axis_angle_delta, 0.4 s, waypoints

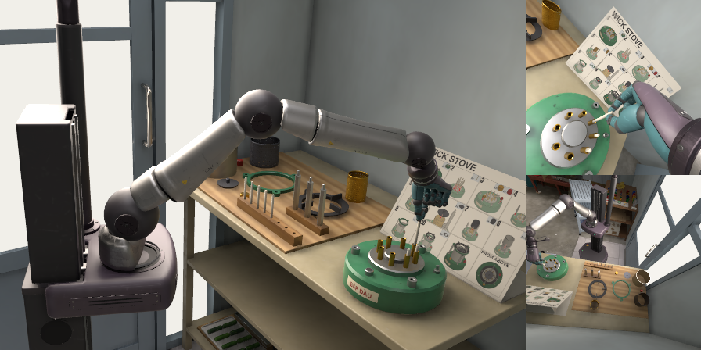R 749 2 200, 5 3 -100, 80 59 6, 0, tips 15 38 123, 17 54 125, 6 45 63, -10 42 56, -22 42 51. Base. Camera 64 -1126 776, 22 90 -37, 97 -22 6

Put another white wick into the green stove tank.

position: 0.1 -0.1 -5.8; rotation: 0.07 0.99 0.10 0.2; thumb: 0.3 1.1 -0.3; index: 0.2 -1.1 -0.5; middle: 0.0 -0.1 0.0; ring: 0.0 0.0 0.0; little: 0.0 0.0 0.0
